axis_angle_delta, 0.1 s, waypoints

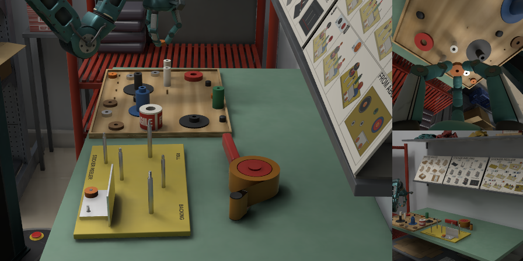R 326 357 150, 0 0 -100, -83 -55 0, 23, tips 0 -20 152, 16 9 152, -18 10 152. Base. Camera 1036 -1183 688, -32 84 -44, 93 36 1

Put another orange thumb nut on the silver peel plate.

position: 0.0 0.0 3.3; rotation: 0.52 -0.81 -0.27 0.6; gripper: 0.8; thumb: 0.0 0.6 -0.3; index: -0.9 -0.5 -0.4; middle: 0.8 -0.5 -0.4
base: 0.0 0.0 0.0
